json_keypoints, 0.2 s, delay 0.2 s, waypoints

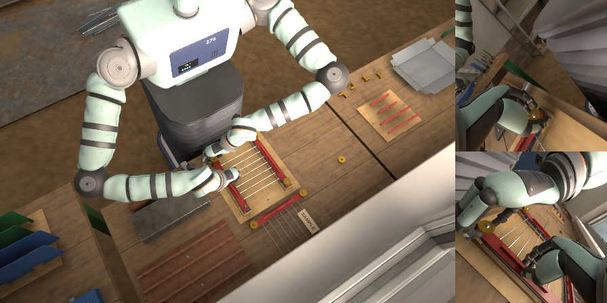R 416 -77 31, 0 1 -100, 0 100 1, 1, tips 13 31 104, 20 44 105, 5 45 104. L 316 -78 34, 1 0 -100, 26 96 1, 22, tips 17 -23 105, 21 -60 105, 3 -57 105. Base. Camera 709 -263 1001, -37 22 -90, 52 85 0
{"right": {"points": [415.7, -78.6, 151.3, 415.6, -87.5, 31.2, 415.7, -66.9, 31.4], "thumb": [13.3, 31.0, 103.8], "index": [20.2, 43.9, 104.8], "middle": [5.2, 44.6, 104.4]}, "left": {"points": [315.2, -78.7, 153.8, 321.6, -57.7, 33.9, 310.4, -98.6, 33.7], "thumb": [17.2, -23.4, 104.5], "index": [21.0, -59.7, 105.1], "middle": [3.4, -57.1, 104.6]}, "base": [0.0, 0.0, 0.000]}

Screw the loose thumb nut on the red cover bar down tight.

{"right": {"points": [415.6, -76.6, 149.5, 416.1, -86.6, 29.5, 416.1, -66.6, 29.5], "thumb": [14.8, 49.8, 96.0], "index": [17.7, 33.7, 100.0], "middle": [5.4, 38.2, 101.5]}, "left": {"points": [315.9, -78.6, 153.0, 324.1, -50.9, 33.1, 309.2, -105.2, 32.8], "thumb": [13.7, -14.7, 104.0], "index": [21.0, -64.0, 105.1], "middle": [3.9, -63.3, 104.6]}, "base": [0.0, -0.3, 0.000]}
